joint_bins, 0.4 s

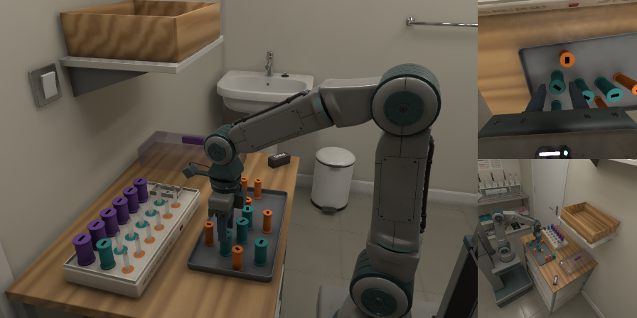R joints 13 -1 1 121 0 59 -10, 406 -76 895, 0 0 -100, -4 -100 0, 42. Torso joints 334. Base. Camera 234 599 1450, 18 -87 -46, -98 -21 1

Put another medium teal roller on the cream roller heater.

128 132 128 134 128 118 128 97 128 128 128 128
